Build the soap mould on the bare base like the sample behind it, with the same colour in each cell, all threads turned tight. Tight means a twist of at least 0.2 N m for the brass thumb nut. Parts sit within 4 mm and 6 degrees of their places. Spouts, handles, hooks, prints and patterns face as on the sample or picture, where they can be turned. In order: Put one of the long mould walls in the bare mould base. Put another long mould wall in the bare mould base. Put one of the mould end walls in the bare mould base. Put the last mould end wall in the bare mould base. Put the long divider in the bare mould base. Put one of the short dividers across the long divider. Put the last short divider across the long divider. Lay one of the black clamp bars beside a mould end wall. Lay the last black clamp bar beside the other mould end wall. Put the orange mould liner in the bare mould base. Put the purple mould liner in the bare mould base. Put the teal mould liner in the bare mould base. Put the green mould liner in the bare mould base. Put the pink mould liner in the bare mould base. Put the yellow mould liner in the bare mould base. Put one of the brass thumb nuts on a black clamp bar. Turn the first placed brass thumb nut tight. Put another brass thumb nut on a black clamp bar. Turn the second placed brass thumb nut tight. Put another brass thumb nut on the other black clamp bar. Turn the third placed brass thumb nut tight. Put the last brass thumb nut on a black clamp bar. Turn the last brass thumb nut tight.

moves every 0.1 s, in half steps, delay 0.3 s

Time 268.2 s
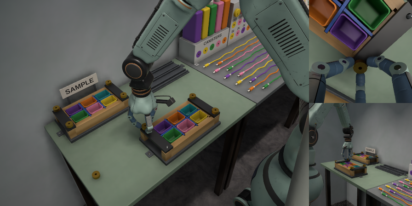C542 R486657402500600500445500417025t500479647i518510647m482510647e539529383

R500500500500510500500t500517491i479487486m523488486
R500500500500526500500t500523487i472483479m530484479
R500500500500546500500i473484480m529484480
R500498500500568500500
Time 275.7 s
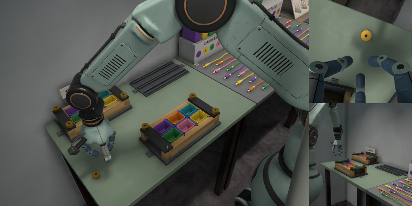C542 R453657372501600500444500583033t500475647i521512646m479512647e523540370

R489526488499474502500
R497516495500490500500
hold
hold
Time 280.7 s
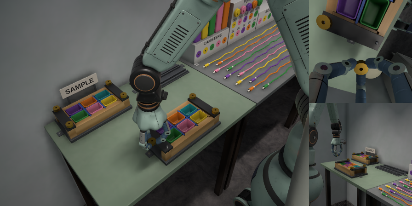C542 R494648378500600500560500420018t500484645i515509645m486509646e549519372

R525508508501458498500
R513516503500478500500
R504512501500492500500
hold
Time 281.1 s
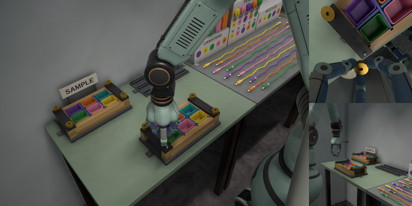C542 R503646380500600500590500456018t500484645i515509645m486509646e555515372

hold
hold
R500510500
R500520500
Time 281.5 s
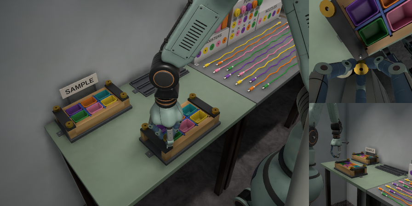C542 R504649381500600500594500466018t500484645i515509645m486509646e555516372

R498528499
R498530499
R498524499
R500518500
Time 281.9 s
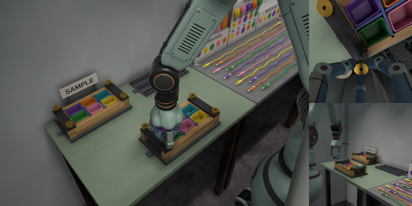C542 R504652381500600500594500466018t500484645i515509645m486509646e553517373

R500514500
R500510500
R500504500
hold
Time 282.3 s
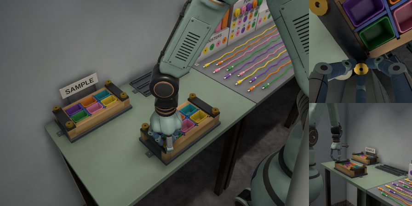C542 R504657381500600500594500466018t500484645i515509645m486509646e548519374

hold
R500504500500522500500
R500504500500550500500
R500504500500578500500i465481471m534479471
R500504500500600500500
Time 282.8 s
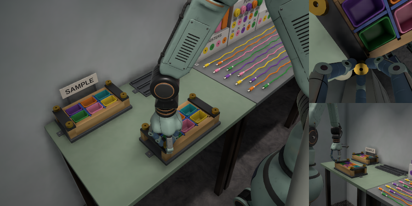C542 R504657381500600500593500464018t500484645i515509645m486510645e548520374

R500504500499610502500
R500504500499612502500
R498502499498612499500
R500502497498612499500
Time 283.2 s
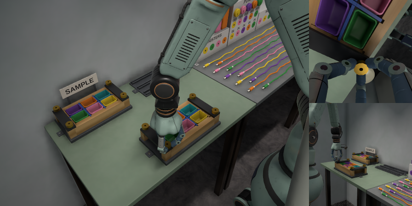C542 R504657381500600500554500416018t500484645i515509645m486509645e548520374

R498504499500612500500
R498504499500610500500
R498502499500612500500
R498502499500612500500
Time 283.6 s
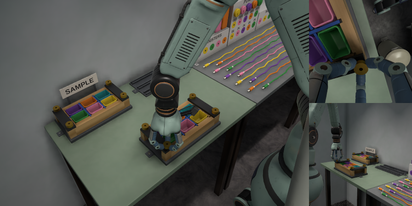C542 R504657381500600500474500404018t500484645i515509645m486509645e548520374

R497504497500612500500
R497502497499614502500
R498502499499612502500
R498502499500610500500
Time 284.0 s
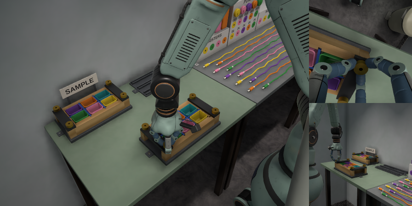C542 R504657381500600500411500455018t500484645i515509645m486509645e548520374

R496502499500612500500
R496502499499614502500
R497502500499610502500
R497502500500612500500
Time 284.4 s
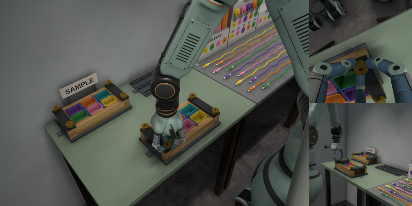C542 R504657381500600500407500536018t500483646i515509645m485508645e548520374

R497502500500612500500
R497502500500612500500
R497502500500612500500
R497502500500614500500
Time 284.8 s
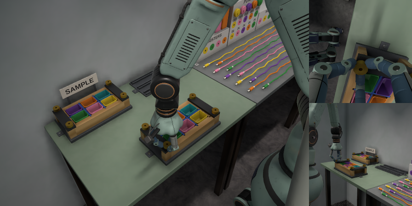C542 R504657381500600500464500593018t500483645i515509645m485508645e548520374

R497502500499612502500
R497502500500610500500
R497502500500610500500
R499502502500608500500t500521488i473484480m528484480
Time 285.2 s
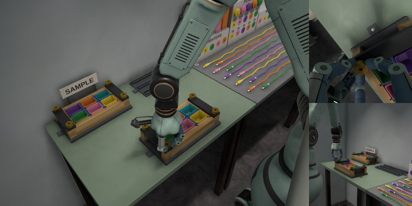C542 R504657381501600500546500589018t500484645i515510645m485508645e548520374

R500502500500586500500t500507497i490494495m510494495
R498502499500556500500t500499500i501500500m499500500
R498502499500530500500t500497500i502502500m498501500
Rt500495500i503502500m496502500
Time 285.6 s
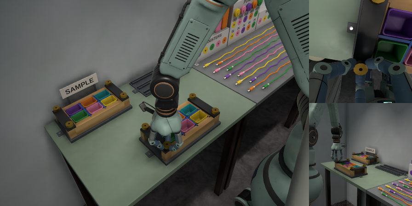C542 R504657381500600499596500530018t500483646i515510645m485508646e548520375

Rt500493500i505503500m494503500
Ri506503501
R500500500500498500500t500493501i507503501m494504501
R502498501501486498500
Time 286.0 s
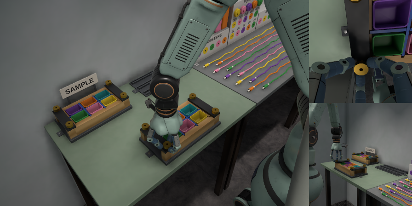C542 R504658380500600499599500511027t500479646i518511645m482511646e548520375

R502494501503468500500
R502496501502436501500
R502498501500410500500
R500500500498400499500
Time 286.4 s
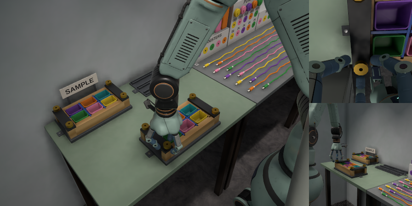C542 R504657381501600500598499519041t500471647i525515646m475514647e547520374

R498500499500394500500
R500500500500392500500
R500500500500392500500
R500500500500390500500
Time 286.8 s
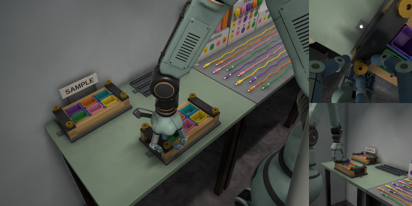C542 R504657381500600500565500576043t500471647i526515646m475515647e548520374

R500500500500392500500
R500500500500390500500
R500500500501390498500
R500500500501392498500
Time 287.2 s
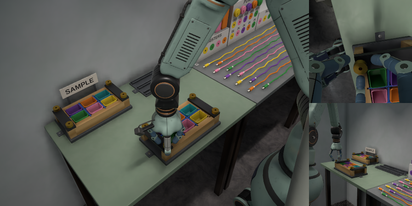C542 R504657381500600500488500599043t500471647i526515646m475515647e548520374

R500500500498392499500
R500500500498392499500
R500500500500392500500
R500500500500392500500
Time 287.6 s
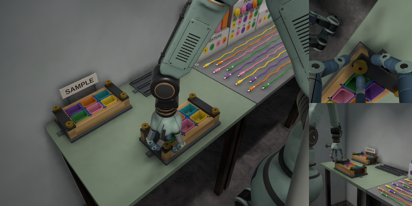C542 R504657381500600501418500558043t500471647i526515646m475515647e548520374

R500500500500392500500
R500500500500392500500
R500500500500390500500
R500500500500390500500
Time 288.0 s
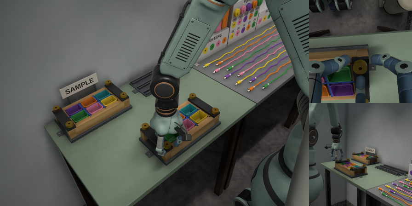C542 R504657381500600500402500479043t500471647i526515646m475515647e548520374

R500500500501392498500
R500500500501394498500
R500500500500390500500t500505500i496498500m504497500
R500500500500392500500
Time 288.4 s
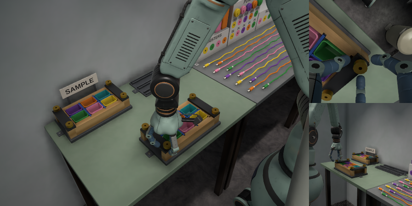C542 R504657381500600500449500414043t500471647i526515646m475515647e548520374

R500500500500392500500t500505500i496498500m505497500
R500500500500390500500t500505500i496498500m505497500
R502500501500394500500t500505500i496498500m505497500
R500500500500402500500t500505500i496498500m505497500
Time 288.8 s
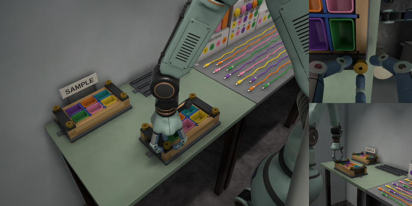C542 R504657381500600500529500404035t500475647i523513646m478513647e548520374

R500500500500420500500t500505500i496498500m505497500
R500500500500454500500t500501500i496497500m501500500
Ri496497500
R500500500500506500500t500507497i494496497m510495496
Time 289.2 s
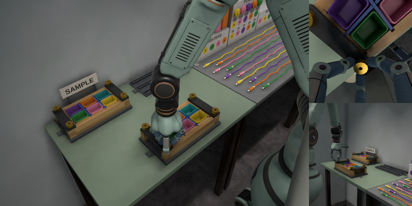C542 R504657381500600500587500451024t500481647i519511647m483510647e548520374

R500500500500518500500t500517492i483490490m522488488
R500500500500538500500t500524487i474485482m530483480
R500500500500558500500i474486482m528483480
R502500501500582500500
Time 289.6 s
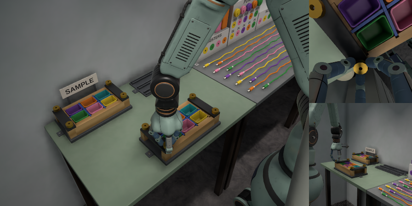C542 R504657381500600500591500459021t500482647i516509647m484509647e548520374

R502500501500598500500m527482480
R500500500500606500500t500524487i473485481m528481479
R500500500500608500500t500526484i470483477m532480474
R500498500500606500500t500529481i467482473m534479470
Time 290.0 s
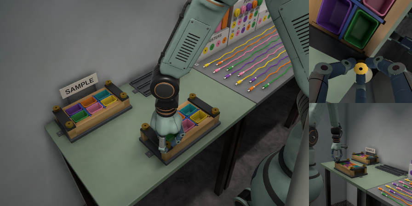C542 R504657381500600500559500419019t500483646i516509646m485509647e548520374

R500498500500608500500t500530480i465481471m536478468
R500498500500610500500t500530481
R500498500500610500500m535478469
R500498500500610500500
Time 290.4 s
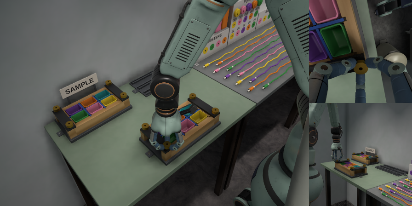C542 R504657381500600500483500402018t500483646i515509646m485508646e548520374

R500498500500608500500
R498498499500608500500
R498498499500608500500
R500498500500610500500
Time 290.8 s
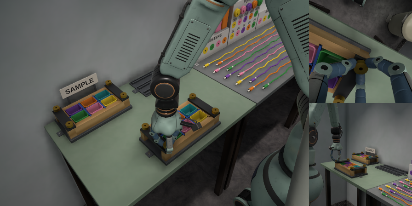C542 R504657381500600500415501447018t500484646i515509646m485509646e548520374

R500498500500606500500
R498498499499606502500
R499498502500610503500
R499498502502610501500
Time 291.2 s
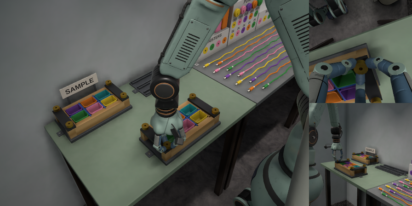C542 R504657381501600500403501525018t500484646i515509646m485508646e548520374

R497498500500608500500
R499498502500606500500
R499498502500608500500
R499498502500608500500
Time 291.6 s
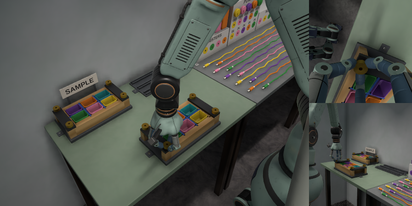C542 R504657381501600501453500588018t500483646i515509646m485508647e548520374

R499498502502608501500
R500498500502606501500
R500498500502608501500
R500498503500608500500
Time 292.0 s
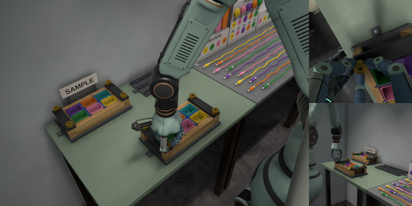C542 R504657381501600500533500595018t500483646i515509646m485508647e548520374

R502498501500602500500t500523487i473484481m529482479
R500498500500582500500t500508496i490494495m511493494
R500498500502556501500t500499500i501500500m499501500
R500498500502528501500t500497500i502502500m498501500
